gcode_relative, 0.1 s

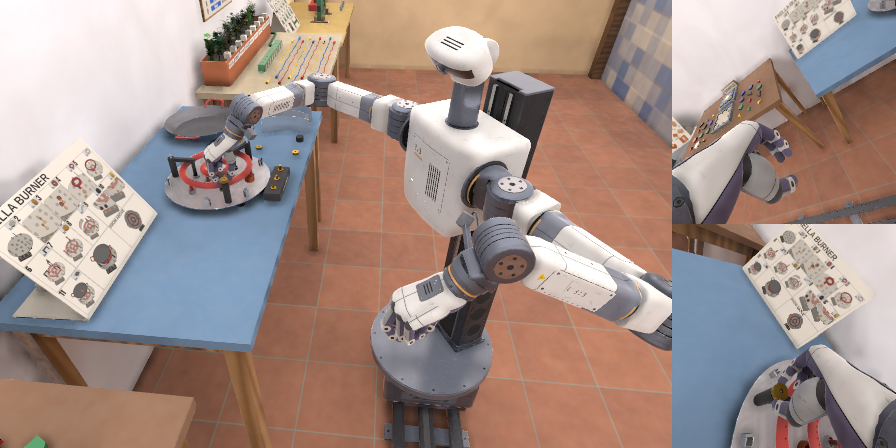R 602 -371 113, 0 0 -100, 100 2 0, 11, tips 12 28 124, 17 62 126, 7 45 70, -10 42 62, -21 41 56. L 420 410 223, 0 -1 -100, -94 34 0, 25, tips 15 -27 124, 24 -67 126, 7 -67 126, -10 -40 66, -21 -40 60. Base. Camera 709 778 819, -30 -72 -63, -92 39 -1

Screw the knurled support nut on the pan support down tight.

T1 G91 G1 X0.0 Y0.0 Z0.0 A0.0 B0.0 C0.0 S9.1
T1 M100 (thumb) -0.8 -6.9 1.5
T1 M100 (index) -0.8 6.3 1.4
T2 G91 G1 X0.0 Y0.0 Z0.0 A0.0 B0.0 C0.0 S24.8
